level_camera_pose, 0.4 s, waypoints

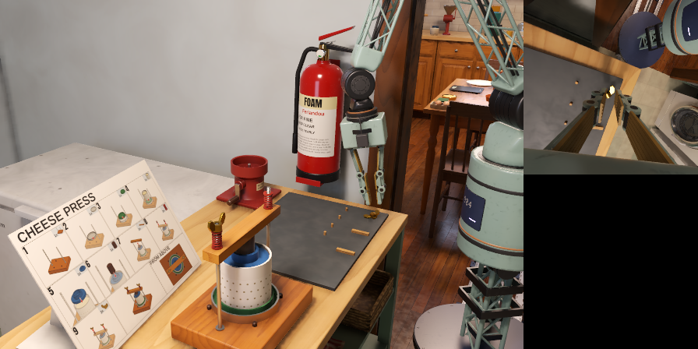R 335 632 1398, 20 98 -8, 93 -21 -29, 20. Base. Camera 1582, 0 38 93, 100 -1 0
R584658600520598492593479471020 B500500500

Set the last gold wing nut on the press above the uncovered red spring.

R586660602521597493593478472020
